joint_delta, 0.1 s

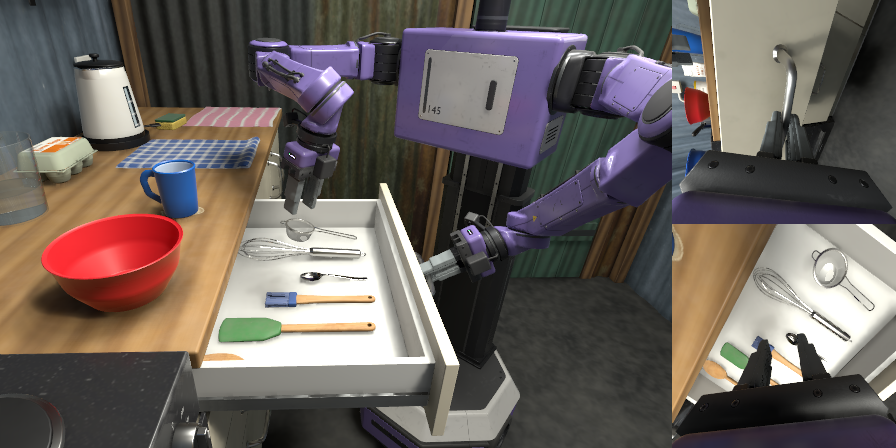R joints 91 35 86 107 40 120 121, 476 -130 167, 9 -23 -97, -100 0 -9, 38. L joints 99 30 16 137 -65 78 19, 336 82 36, 63 -62 -47, -33 34 -88, 11. Torso joints 730. Camera 951 390 495, -66 -59 -47, -68 74 2

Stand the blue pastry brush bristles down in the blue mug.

R483412459463488442399500 L501503496503497499503489
